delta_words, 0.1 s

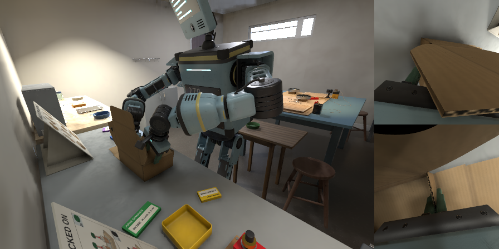R -312 438 749, -22 96 -19, -66 0 75, 2. L -157 357 601, -34 87 37, -59 -50 64, 60. Base. Camera 455, -1 36 93, 100 4 0

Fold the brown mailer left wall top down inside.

R right 3 down 13 away 1 tipaway 1 ccw 1 tipright 1 close 2 L down 9 away 8 tipnear 7 ccw 3 tipright 2 open 1 B500500500
